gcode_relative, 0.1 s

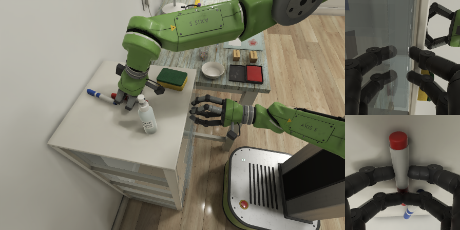R 676 4 222, 42 -4 -91, 11 99 0, 11, tips 18 -14 130, 18 13 130, -18 6 129, -18 -6 129. L 457 -11 188, 100 0 -9, 9 0 100, 13, tips 18 14 144, 18 -15 146, -18 -15 146, -18 14 144. Camera 423 334 656, 18 -55 -82, -97 -22 -7

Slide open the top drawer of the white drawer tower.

T1 G91 G1 X-3.6 Y-2.9 Z11.2 A0.0 B0.0 C0.0 S0.0
T1 M100 (index) 0.0 -1.3 0.3
T2 G91 G1 X-8.9 Y-0.2 Z0.9 A-0.1 B0.0 C0.0 S0.0
T2 M100 (ring) 0.0 0.8 1.5
